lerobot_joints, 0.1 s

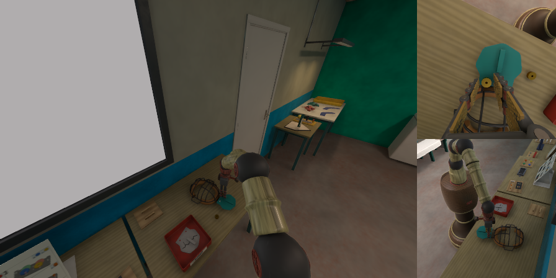R joints 9 32 28 74 0 47 -65, 685 -102 916, -1 0 -100, -83 56 1, 37. Torso joints 255. Base. Camera 68 168 1770, 83 -21 -52, -24 -97 0
{"j1.pos": 8.9, "j2.pos": 31.7, "j3.pos": 28.1, "j4.pos": 73.8, "j5.pos": -0.1, "j6.pos": 46.5, "j7.pos": -64.6, "grip.pos": 28, "t1.pos": 254.9, "forward.pos": 0.0, "left.pos": 0.0, "turn_left.pos": 0.0}

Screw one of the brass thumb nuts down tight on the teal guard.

{"j1.pos": 8.7, "j2.pos": 31.6, "j3.pos": 28.1, "j4.pos": 73.9, "j5.pos": -0.4, "j6.pos": 46.5, "j7.pos": -93.2, "grip.pos": 28, "t1.pos": 254.9, "forward.pos": 0.1, "left.pos": 0.0, "turn_left.pos": 0.0}
